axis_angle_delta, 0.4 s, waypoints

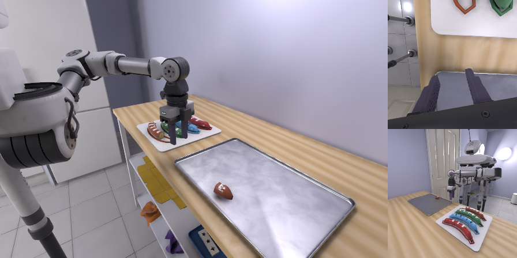R 580 34 83, 0 1 -100, 96 29 0, 44. Base. Camera 326 -458 379, 49 76 -43, 84 -55 -2

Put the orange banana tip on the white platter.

position: 0.5 -16.6 -0.4; rotation: -0.78 -0.18 0.60 0.6
base: 0.0 0.0 0.0
